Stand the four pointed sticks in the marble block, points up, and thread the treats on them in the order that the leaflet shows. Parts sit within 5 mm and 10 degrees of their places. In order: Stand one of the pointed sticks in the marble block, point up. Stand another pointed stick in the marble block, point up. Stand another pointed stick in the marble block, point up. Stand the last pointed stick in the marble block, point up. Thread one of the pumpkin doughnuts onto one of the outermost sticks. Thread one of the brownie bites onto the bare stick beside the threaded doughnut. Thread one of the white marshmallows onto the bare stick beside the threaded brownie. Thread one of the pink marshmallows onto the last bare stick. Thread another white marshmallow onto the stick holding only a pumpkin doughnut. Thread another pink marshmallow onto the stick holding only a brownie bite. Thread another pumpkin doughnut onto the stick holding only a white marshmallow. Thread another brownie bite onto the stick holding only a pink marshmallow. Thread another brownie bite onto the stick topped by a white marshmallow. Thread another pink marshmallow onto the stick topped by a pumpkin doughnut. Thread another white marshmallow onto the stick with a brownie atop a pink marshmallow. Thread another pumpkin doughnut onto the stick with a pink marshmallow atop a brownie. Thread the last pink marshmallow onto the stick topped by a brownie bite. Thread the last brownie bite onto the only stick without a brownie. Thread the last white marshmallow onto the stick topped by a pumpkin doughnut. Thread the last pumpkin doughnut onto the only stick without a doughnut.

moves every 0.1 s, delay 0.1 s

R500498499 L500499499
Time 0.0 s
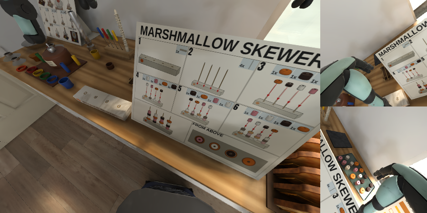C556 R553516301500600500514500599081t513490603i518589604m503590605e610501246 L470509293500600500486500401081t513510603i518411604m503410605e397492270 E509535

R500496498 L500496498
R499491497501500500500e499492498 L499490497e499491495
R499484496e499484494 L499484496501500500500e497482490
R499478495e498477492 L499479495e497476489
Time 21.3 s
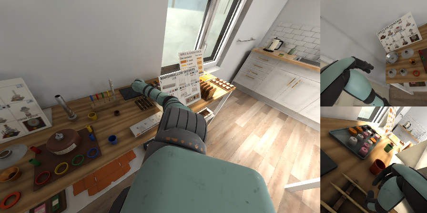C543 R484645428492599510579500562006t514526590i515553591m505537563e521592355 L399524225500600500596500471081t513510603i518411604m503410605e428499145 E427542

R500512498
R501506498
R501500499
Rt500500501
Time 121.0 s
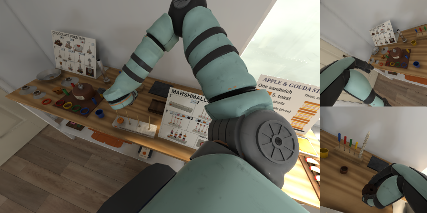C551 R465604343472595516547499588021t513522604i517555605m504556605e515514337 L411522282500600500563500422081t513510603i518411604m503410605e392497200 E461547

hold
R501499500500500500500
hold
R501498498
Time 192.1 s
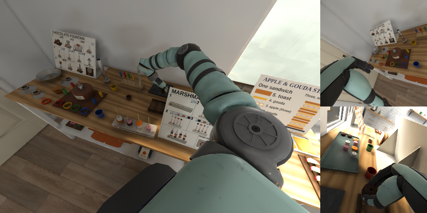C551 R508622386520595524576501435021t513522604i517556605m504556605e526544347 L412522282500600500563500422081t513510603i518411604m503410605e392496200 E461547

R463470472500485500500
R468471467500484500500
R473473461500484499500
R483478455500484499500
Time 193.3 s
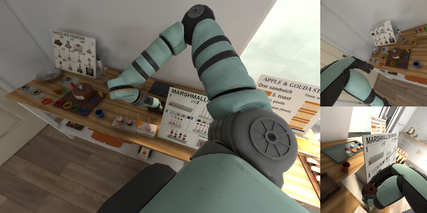C551 R496602332503594533599501489021t513522604i517556605m504556605e525521343 L412522282500600500563500422081t513510603i518411604m503410605e392496200 E461547

R504500494499500500500
hold
Rt502509498i500493498m499497499
R499499499
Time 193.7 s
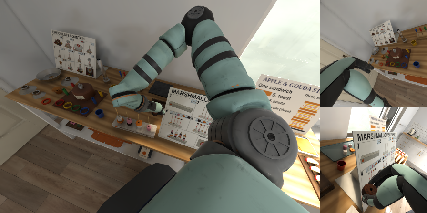C551 R499602328502594533600501491021t513522604i517556605m504556605e525522343 L412522282500600500563500422081t513510603i518411604m503410605e392497200 E461547

R489500497
R480501496
R480503496
R484505496
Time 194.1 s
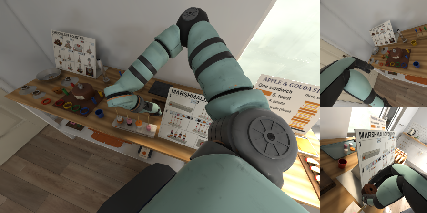C551 R494603327503595532600500491021t514522604i518555605m503555604e520523342 L412522282500600500563500422081t513510603i518411604m503410605e392496200 E461547

R491505497
R498505499t500509499i500494499
R502506499
R502505499
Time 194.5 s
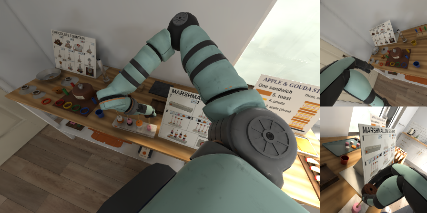C551 R489606326503595532600500491021t514522604i518555605m503555604e516525342 L412522282500600500563500422081t513510603i518411604m503410605e392496200 E461547

R501503500
R501501500
hold
Rt499509498
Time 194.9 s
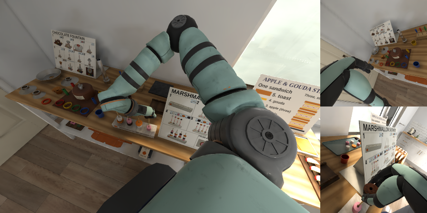C551 R489607326503595532600500491020t514522605i518554605m503555604e515526342 L412522282500600500563500422081t513510603i518411604m503410605e392497200 E461547

R501499500
R503493500
R505487501
R512488501t500511497i500494498m501495499
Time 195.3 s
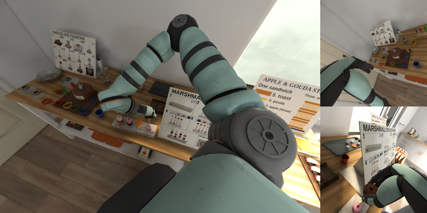C551 R490606326503595532600500491020t513522605i518554605m503556604e516526342 L412522282500600500563500422081t513510603i518411604m503410605e392497200 E461547

R518493502
R520495503
R518496503
R511497501
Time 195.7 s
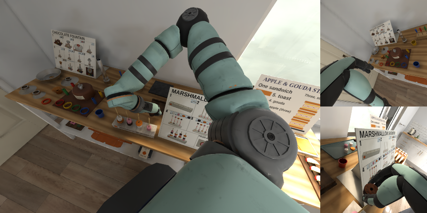C551 R496603328502595532600501491020t513523604i518554605m503556605e523522343 L412522282500600500563500422081t513510603i518411604m503410605e392497200 E461547

hold
hold
R500499499
R500499501
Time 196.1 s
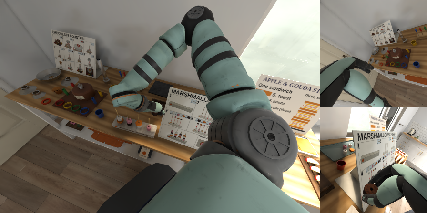C551 R498602328502595532600501491019t513523604i518554605m503555605e525522343 L412522282500600500563500422081t513510603i518411604m503410605e392497200 E461547

R498498510500502500500
R494497521500504500500
R490500534500506500500
R488504544500508500500
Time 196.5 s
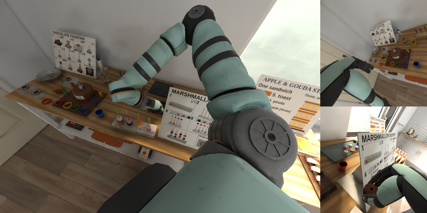C551 R497602333504595532599500488019t513523604i518554605m503555605e526521343 L412522282500600500563500422081t513510603i518411604m503410605e392496200 E461547

R493508548500509500500
R502510548500510501500
R517511542501510501500
R531513536501510500500
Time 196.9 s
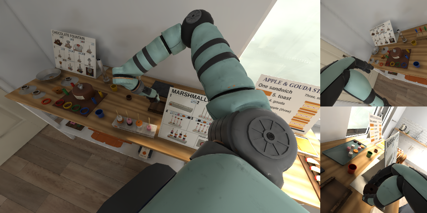C551 R494606353508595530596500474019t513523604i518554605m503555605e526524344 L412522282500600500563500422081t513510603i518411604m503410605e392496200 E461547

R540513530501509500500
R544513526501509501500
R545513524500509501500
R545513522500508500500
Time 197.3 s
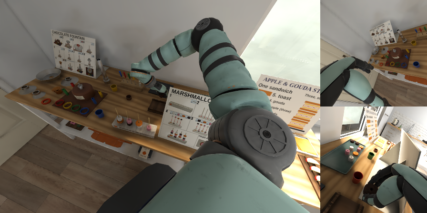C551 R510612368512595529592500460019t513523604i518554605m503555605e537528347 L412522282500600500563500422081t513510603i518411604m503410605e392496200 E461547

R545513521501508500500
R546512519501509500500
R547511517500509500500
R547511515500509500500t502510497i499495499m500494498
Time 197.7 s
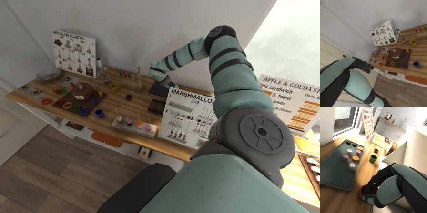C551 R530619377516595527585501448019t513523604i518554605m503555605e549532347 L412522282500600500563500422081t513510603i518411604m503410605e392496200 E461547

R548511512500509499500
R549511510500509499500
R550511508501509500500
R550510505501509500500
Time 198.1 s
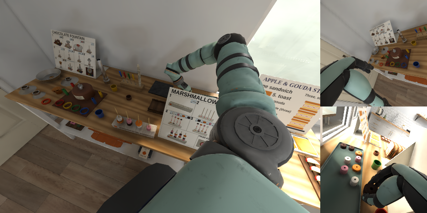C551 R551624384520595523577499436019t514523604i518554605m503555605e559536346 L412522282500600500563500422081t513510603i518411604m503410605e391496200 E461547

R550509503500508500500
R550509502500508500500t499510498i500494499m500495499
R550509501500509500500
R550509501500509500500
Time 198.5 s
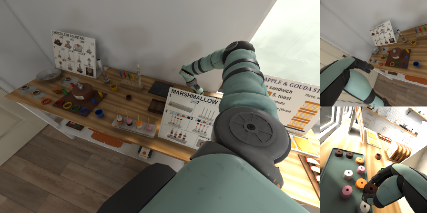C551 R573630386522595520568500427019t515523604i518554605m503555605e567540344 L412522282500600500563500422081t513510603i518411604m503410605e391497200 E461547

R551509501501508500500
R548510501501508500500
R538517501500507500500
R525525500500504499500
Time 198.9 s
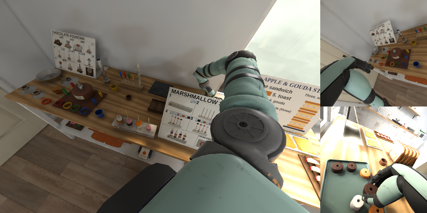C551 R596635387525595517557500418019t514523604i518554606m503555606e572547342 L411522282500600500563500422081t513510603i518411604m503410605e391497200 E461547

R512525499501502499500
R503519499
R499509498
R499502498
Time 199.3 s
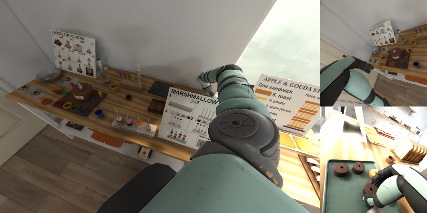C551 R603646387526595515553499415019t514523604i518554606m503555606e569560342 L411522282500600500563500422081t513510603i518411604m503410605e391497200 E461547

hold
hold
Rt499508498i499496499m501496498
Rt500503499i500499499m500499499
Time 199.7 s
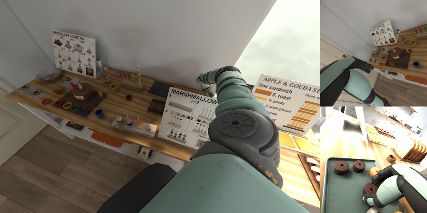C551 R603646387526595516553500416019t514523604i518554606m503555606e569561343 L411522282500600500563500422081t513510603i518411604m503410605e391497200 E461547

Rt500499500i500501500m500501500
Rt500499500i500501500m500501500
Rt500499500i500502500m500502500
Rt500498500i500503500m500503500
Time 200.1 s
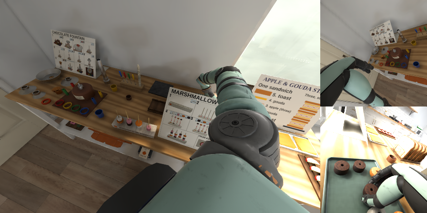C551 R603647387526595516554500416022t514520605i518555605m503555605e569561343 L411522282500600500563500422081t513510603i518411604m503410605e391497200 E461547

Rt500495500i500507500m500507500
Rt500489500i500512500m500514500
Rt499491500m500515500
Rt499495500m501513500
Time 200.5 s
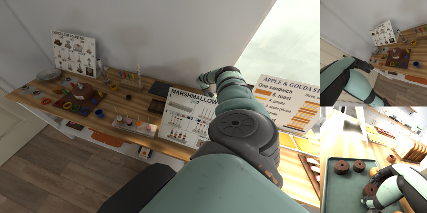C551 R603647387526595516554500416034t514516605i518562606m503562605e569561343 L411522282500600500563500422081t513510603i518411604m503410605e391497200 E461547

Rm501508500
hold
Rm500501500
Rm500499500
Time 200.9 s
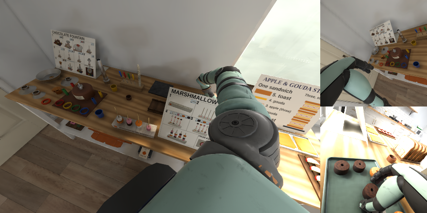C551 R603647387526595516554500416048t513510605i518568605m504574605e569561343 L411522282500600500563500422081t513510603i518411604m503410605e391497200 E461547

Rm500498501
R499496499m500497501
R499493499m500496501
R500488500m500496500
R499483501
R497482502
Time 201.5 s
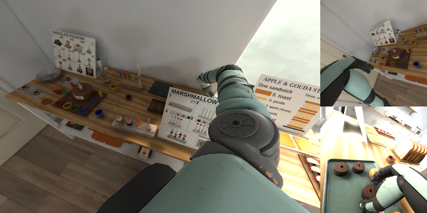C551 R603644388526595516554500416046t513510605i518568605m504570606e570558343 L411522282500600500563500422081t513510603i518411604m503410605e391497200 E461547

R497483503m500499500
R498490501
R499496499
hold
